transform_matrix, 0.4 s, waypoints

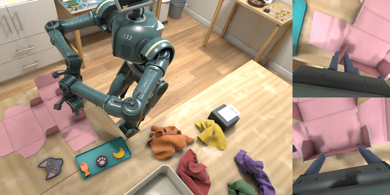R 414 -26 85, 19 0 -98, -3 -100 0, 107. L 463 112 101, 1 0 -100, 14 -99 0, 17. Base. Camera 639 759 985, -46 -45 -76, -78 62 10
right matrix: 0.981 -0.029 0.193 0.414 -0.028 -1.000 -0.005 -0.026 0.193 -0.001 -0.981 0.085; gripper: 0.107
left matrix: 0.990 0.140 0.006 0.463 0.140 -0.990 -0.004 0.112 0.005 0.005 -1.000 0.101; gripper: 0.017
base: 0.000 0.000 0.000

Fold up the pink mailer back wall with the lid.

right matrix: 0.983 -0.028 0.181 0.415 -0.027 -1.000 -0.011 -0.026 0.181 0.006 -0.983 0.071; gripper: 0.108
left matrix: 0.837 0.547 0.001 0.519 0.547 -0.837 -0.004 0.114 -0.001 0.004 -1.000 0.114; gripper: 0.052
